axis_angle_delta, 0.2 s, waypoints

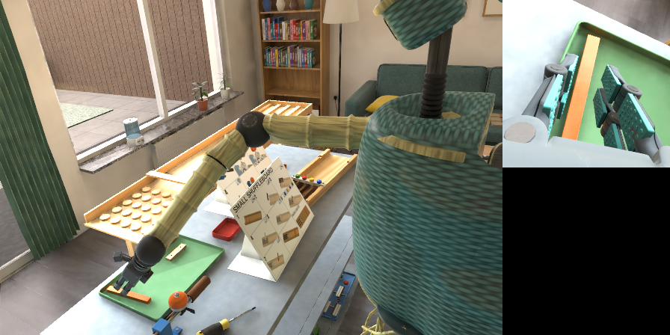R 853 330 60, 62 12 -78, 19 -98 0, 32. Base. Camera -88 845 928, 53 -72 -44, -82 -56 -8

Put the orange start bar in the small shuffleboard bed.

position: 0.0 0.0 -0.4; rotation: -0.62 -0.79 0.00 0.5
base: 0.0 0.0 0.0
